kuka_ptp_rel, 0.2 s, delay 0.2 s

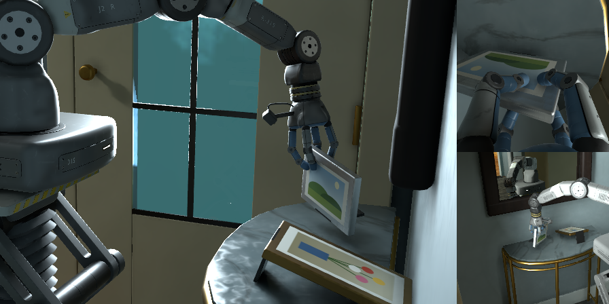R joints -41 69 48 -14 58 -39, 467 330 863, 22 -8 -97, 6 100 -7, 19, tips 0 -16 122, 16 0 122, 0 17 122, -17 0 122. Torso joints 238. Camera 631 -856 1154, -27 94 -23, 96 29 4

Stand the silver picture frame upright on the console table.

PTP_REL {A1 -0.81, A2 1.89, A3 -0.25, A4 -1.89, A5 -0.58, A6 1.52}
GRIP(4.5)
SET_thumb({thumb_x 0.0, thumb_y -0.1, thumb_z 1.0})
